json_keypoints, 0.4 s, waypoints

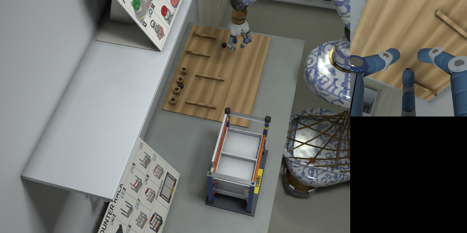R 529 22 188, 0 1 -100, 100 5 0, 28, tips 0 -22 147, 19 11 147, -19 11 146. Base. Camera 307 1340 1684, 21 -50 -84, -96 -28 -8
{"arm": {"points": [528.8, 21.4, 307.7, 505.2, 21.1, 187.6, 553.2, 23.6, 187.8], "thumb": [0.0, -22.1, 146.8], "index": [18.9, 11.2, 146.7], "middle": [-19.2, 10.9, 146.4]}, "base": [0.0, 0.0, 0.000]}

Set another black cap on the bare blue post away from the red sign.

{"arm": {"points": [604.7, -93.6, 228.5, 581.9, -94.7, 108.2, 630.1, -93.2, 108.8], "thumb": [0.0, -21.5, 146.6], "index": [18.0, 10.7, 146.2], "middle": [-18.7, 11.2, 146.6]}, "base": [0.0, 0.2, 0.000]}
